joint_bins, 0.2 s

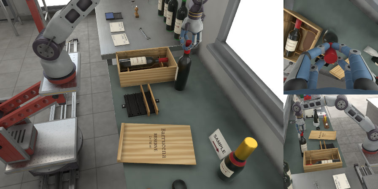R joints 12 42 61 0 77 46, 939 -142 296, -1 0 -100, 53 -85 0, 4, tips 19 -10 145, 18 10 145, -18 5 145, -18 -5 146. Torso joints 443. Base. Camera 537 -917 835, 14 67 -73, 98 -20 1

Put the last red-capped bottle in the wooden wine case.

128 128 125 128 131 107 0 128 128 128 128 127 128 128 128 128 128 128 128 128 128 128 128
